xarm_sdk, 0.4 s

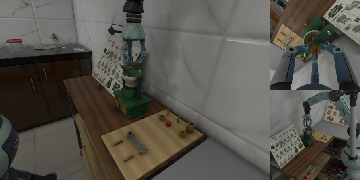R 511 -2 236, -1 0 -100, 98 22 -1, 24, tips 0 -19 146, 18 10 146, -17 10 146. Base. Camera 196 -485 394, 51 73 -45, 83 -55 4
arm.set_servo_cartesian([510.7, -1.6, 235.7, -179.3, -0.4, 102.6])
arm.set_gripper_position(142)
arm.move_thumb(0.0, -19.3, 146.5)
arm.move_index(17.5, 10.4, 146.4)
arm.move_middle(-17.5, 9.8, 146.2)
base.move(0.0, 0.0, 0.0)

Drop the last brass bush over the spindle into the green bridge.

arm.set_servo_cartesian([510.7, -1.6, 226.7, -179.3, -0.4, 102.6])
arm.set_gripper_position(50)
arm.move_thumb(0.0, -6.9, 141.2)
arm.move_index(2.4, 2.3, 138.4)
arm.move_middle(-3.2, 0.9, 138.2)
